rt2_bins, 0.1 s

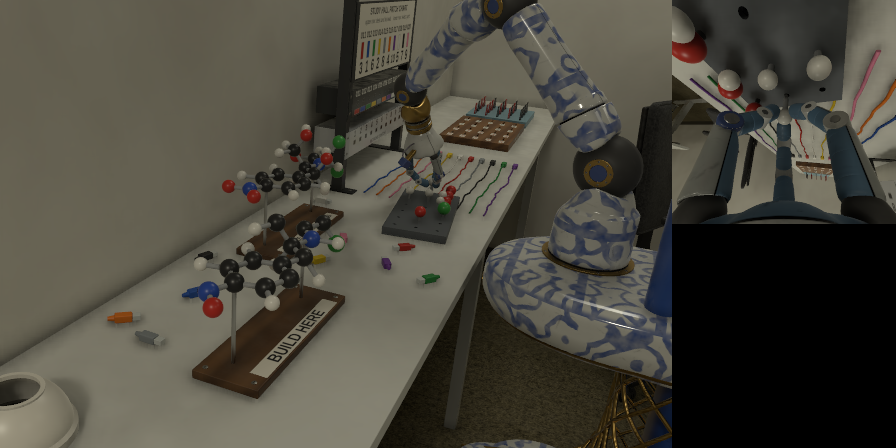R 435 -309 837, -20 -38 -90, 75 -65 11, 12, tips 0 -14 146, 13 7 146, -12 7 146. Base. Camera 74 1204 1306, 34 -87 -36, -92 -39 7

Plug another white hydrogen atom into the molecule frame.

0 129 133 137 134 129 132 254 128 128 128 128 128 128 128 128 128 128 128 128
